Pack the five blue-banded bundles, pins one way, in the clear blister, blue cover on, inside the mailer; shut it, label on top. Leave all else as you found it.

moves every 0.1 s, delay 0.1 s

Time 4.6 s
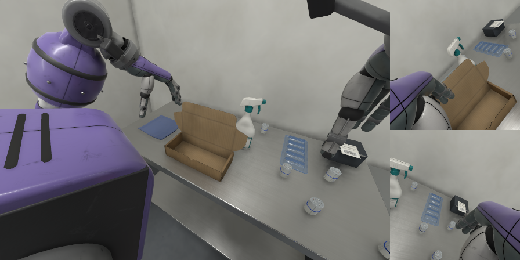C536 R557536299500600500576500565096t515488623i521606624m504606625r487607622e588516234 L476548346500600500424500435096t515512623i521394624m504394625r487393622e411557318 E549536

B500535497
B501535497
B501537497
B501539497
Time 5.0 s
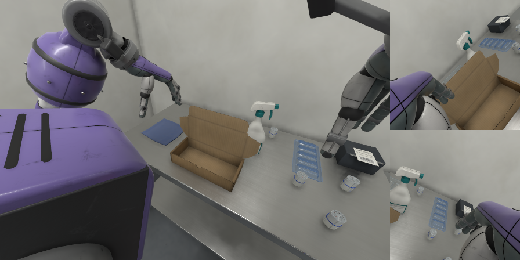C536 R557536299500600500576500565096t515488623i521606624m504606625r487607622e588516234 L476548346500600500424500435096t515512623i521394624m504394625r487393622e411557318 E549536

B501540496
B501540496
B501541496
B501541497
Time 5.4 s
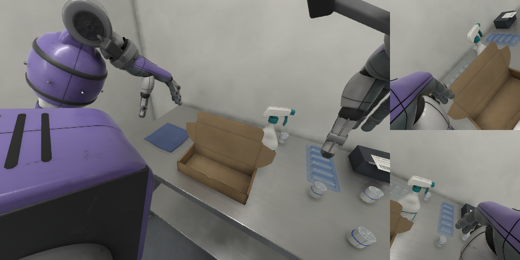C536 R557536299500600500576500565096t515488623i521606624m504606625r487607622e588516234 L476548346500600500424500435096t515512623i521394624m504394625r487393622e411557318 E549536

B501541497
B501541496
B501542496
B501542496
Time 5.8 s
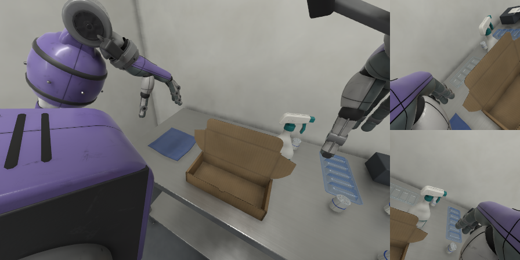C536 R557536298500600500576500565096t515488623i521606624m504606625r487607622e588516234 L476548346500600500424500435096t515512623i521394624m504394625r487393622e411557318 E549536

B501543497
B501543496
B501541496
B501541496
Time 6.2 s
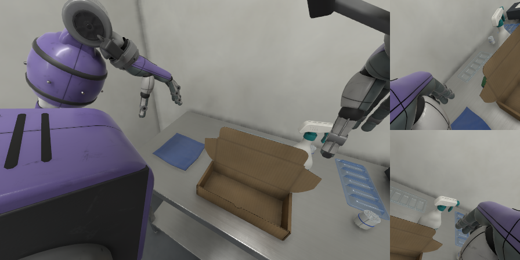C536 R557536298500600500576500565096t515488623i521606624m504606625r487607622e589516234 L476548346500600500424500435096t515512623i521394624m504394625r487393622e412557318 E549536

B501541497
B501540497
B501540497
B501539496
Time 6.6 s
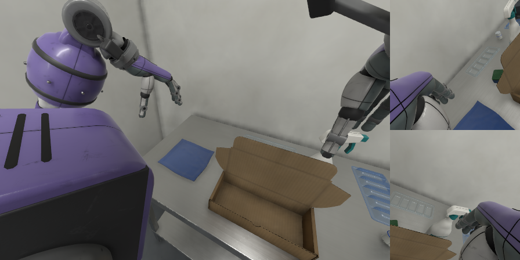C536 R557536298500600500576500565096t515488623i521606624m504606625r487607622e589516234 L476548346500600500424500435096t515512623i521394624m504394625r487393622e412557318 E549536

B501539496
B501538497
B501536497
B501536497
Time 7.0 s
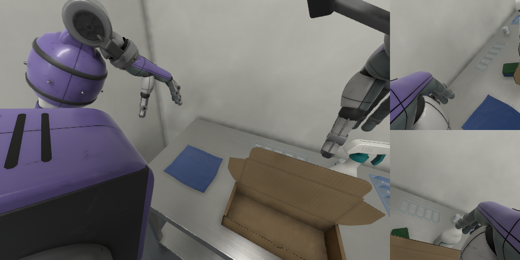C536 R557536298500600500576500565096t515488623i521606624m504606625r487607622e588516234 L476548346500600500424500435096t515512623i521394624m504394625r487393622e411557318 E549536

B501534497
B501532497
B501531497
B501530497
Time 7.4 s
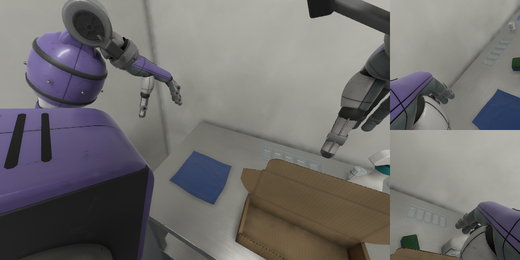C536 R557536298500600500576500565096t515488623i521606624m504606625r487607622e588516234 L476548346500600500424500435096t515512623i521394624m504394625r487393622e411557318 E549536

B501529498
B500528498
B500526498
B500524497
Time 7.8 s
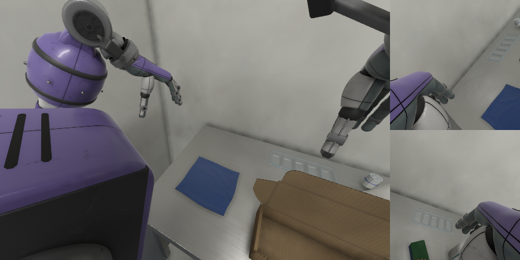C536 R557536298500600500576500565096t515488623i521606624m504606625r487607622e589516234 L476548346500600500424500435096t515512623i521394624m504394625r487393622e411557318 E549536

B501522498
B501520498
B501518499
B500517498
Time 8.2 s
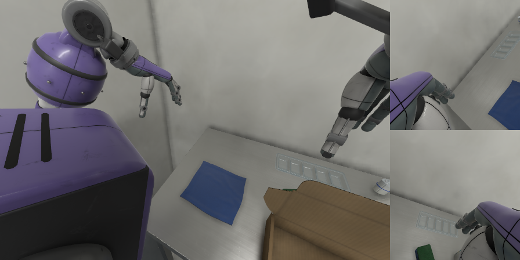C536 R557536298500600500576500565096t515488623i521606624m504606625r487607622e588516234 L476548346500600500424500435096t515512623i521394624m504394625r487393622e411557318 E549536

B500515499
B500512499
B500510499
B500508499
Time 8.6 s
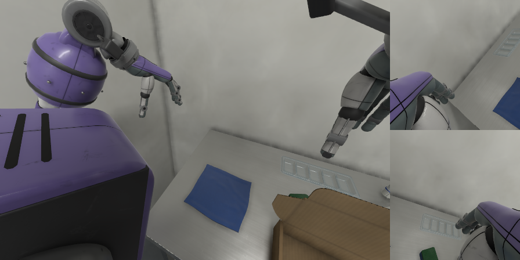C536 R557536298500600500576500565096t515488623i521606624m504606625r487607622e588516234 L476548346500600500424500435096t515512623i521394624m504394625r487393622e411557318 E549536

B500507499
B500505500
hold
hold
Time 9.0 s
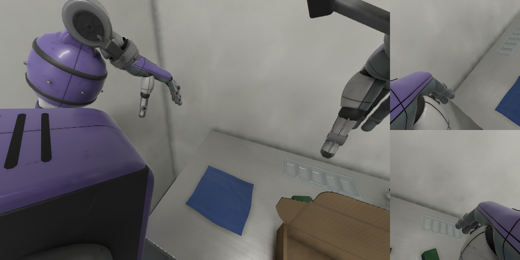C536 R557536298500600500576500565096t515488623i521606624m504606625r487607622e589516234 L476548346500600500424500435096t515512623i521394624m504394625r487393622e412557317 E549536

hold
hold
hold
E498500
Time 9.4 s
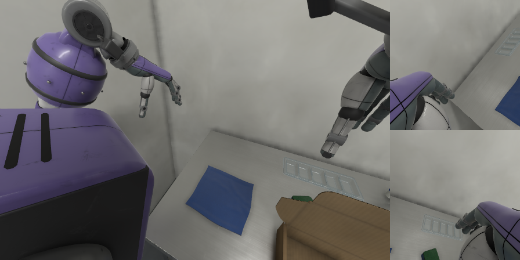C536 R557536298500600500576500565096t515488623i521606624m504606625r487607622e588516234 L476548346500600500424500435096t515512623i521394624m504394625r487393622e411557318 E549536

E482504
E453511
E418519
E388525
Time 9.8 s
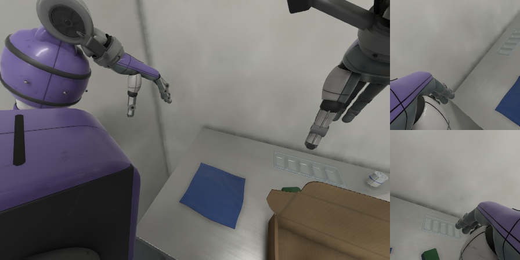C538 R546535307500600500565500576096t515488623i521606624m504606625r487607622e587516248 L459548341500600500435500424096t515512623i521394624m504394625r487393622e399556304 E541538

E370529
E369530
E385526
E415519
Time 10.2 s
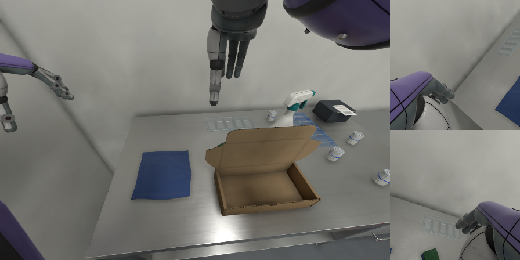C545 R500533321500600500517500599096t515488623i521606624m504606625r487607622e566513291 L408545306500600500483500401096t515512623i521394624m504394625r487393622e376554243 E510545

hold
hold
hold
hold
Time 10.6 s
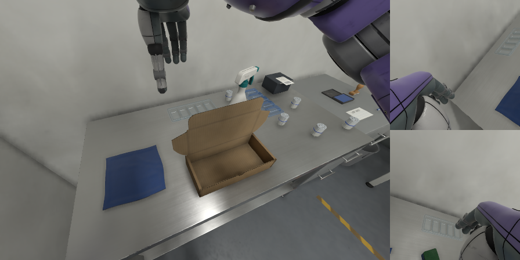C547 R485532320500600500500500600096t515488623i521606624m504606625r487607622e555513302 L397545290500600500500500400096t515512623i521394624m504394625r487393622e376554223 E500547

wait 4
Li501500500r500505501
Lm501500500r500528499
Li502500500m502500500r501560477
Lr502558452
